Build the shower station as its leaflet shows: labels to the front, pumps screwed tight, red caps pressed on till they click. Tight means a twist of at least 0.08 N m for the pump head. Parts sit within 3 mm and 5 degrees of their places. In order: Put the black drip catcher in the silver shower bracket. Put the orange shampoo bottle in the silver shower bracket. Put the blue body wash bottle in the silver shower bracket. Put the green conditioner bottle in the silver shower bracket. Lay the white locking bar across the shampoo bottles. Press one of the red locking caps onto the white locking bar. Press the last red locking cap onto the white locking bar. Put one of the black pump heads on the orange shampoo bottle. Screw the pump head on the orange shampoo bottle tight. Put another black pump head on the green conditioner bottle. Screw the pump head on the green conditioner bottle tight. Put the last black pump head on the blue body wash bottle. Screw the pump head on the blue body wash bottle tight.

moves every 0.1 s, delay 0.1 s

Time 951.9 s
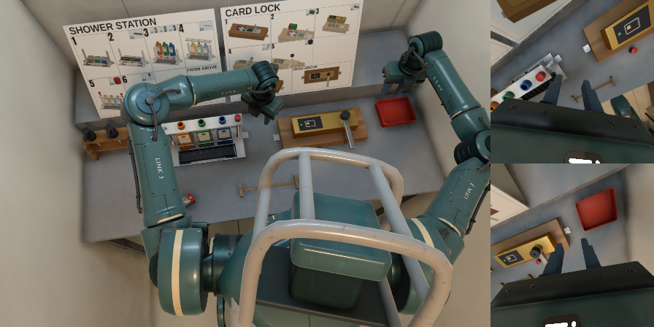C569 R615726399500600500600500500034e632671326 L513726376501600503576501435038e451646339

L533504488506543501500
L532507489506543502500e520504504
L530509490506543502500e520503503
L529512491506543503500
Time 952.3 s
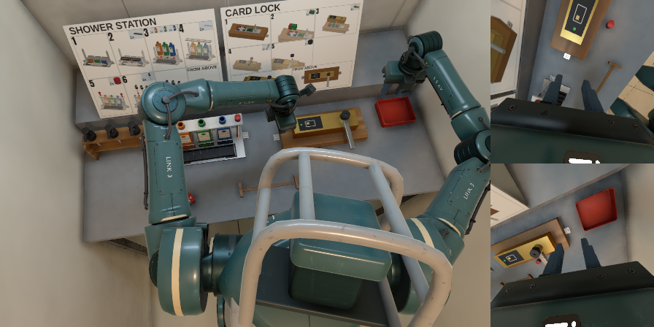C569 R615726399500600500600500500034e632671326 L527728371503599510521510403038e459647341

L527515491507542504500
L526519492507542504500
L524522492507542505500
L523524492508542506500
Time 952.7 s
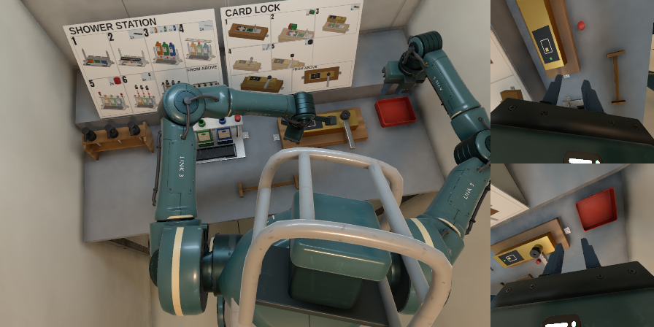C569 R615726399500600500600500500034e632671326 L539735367506598517457518411038e468651342

L523526493508542507500
L523527493508542508500
L523527493509542508500e526510497
L521527493509541508500e527510496
